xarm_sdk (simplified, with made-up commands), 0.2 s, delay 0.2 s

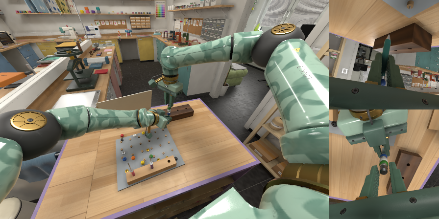R 523 -242 218, 0 1 -100, 94 35 0, 21. L 520 -241 113, 27 -77 -57, 94 34 0, 10. Base. Head -25 41. Camera 136 -36 552, 69 -32 -65, -43 -90 0
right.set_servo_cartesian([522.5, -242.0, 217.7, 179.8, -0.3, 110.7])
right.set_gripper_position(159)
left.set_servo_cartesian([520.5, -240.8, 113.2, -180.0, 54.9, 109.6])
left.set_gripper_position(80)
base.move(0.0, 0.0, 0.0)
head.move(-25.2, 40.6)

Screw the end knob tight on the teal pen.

right.set_servo_cartesian([522.7, -242.3, 217.0, 179.5, 0.1, 159.8])
left.set_servo_cartesian([520.2, -241.0, 113.2, -180.0, 55.0, 109.6])
left.set_gripper_position(0)
base.move(0.0, -0.1, 0.0)
